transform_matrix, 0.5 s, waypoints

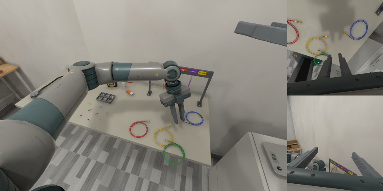R 558 -138 554, 73 68 -7, 67 -74 -12, 128. L 567 -17 122, -14 -32 -94, 64 -75 16, 25. Camera 135 25 655, 70 23 -68, 31 -95 0
right matrix: 0.131 0.668 0.733 0.558 -0.037 -0.735 0.677 -0.138 0.991 -0.116 -0.072 0.554; gripper: 0.128
left matrix: 0.756 0.640 -0.139 0.567 0.578 -0.752 -0.316 -0.017 -0.306 0.158 -0.939 0.122; gripper: 0.025

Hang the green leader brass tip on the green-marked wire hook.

right matrix: 0.130 0.668 0.733 0.558 -0.036 -0.735 0.677 -0.138 0.991 -0.114 -0.072 0.554
left matrix: 0.186 0.980 -0.076 0.499 0.911 -0.201 -0.361 -0.032 -0.369 -0.002 -0.930 0.060
